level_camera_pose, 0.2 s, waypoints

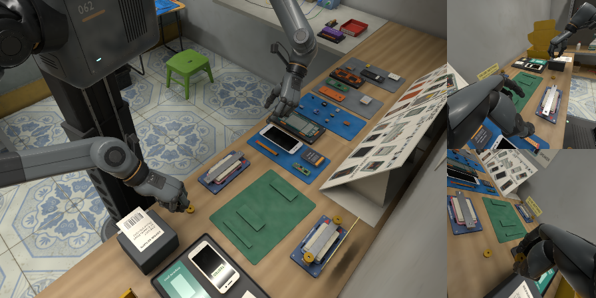R -124 685 415, 3 100 -1, 98 -3 -20, 17, tips 17 30 123, 25 63 124, 6 65 124, -14 43 56. L 161 633 720, -46 88 -4, -9 0 100, 38, tips 17 -9 124, 27 -83 125, 6 -44 75, -13 -40 67. Base. Camera 819, 1 75 66, 100 -2 0
R469671354503600499598497480017t500500500i500500500m500500500r500500500 L540658430454588496491500600038t500500500i500500500m500500500r500500500 B500500500

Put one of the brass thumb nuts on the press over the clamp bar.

R477673364504600501600496499003t503524491i499488496m500487495 L540658430453588496491500600038
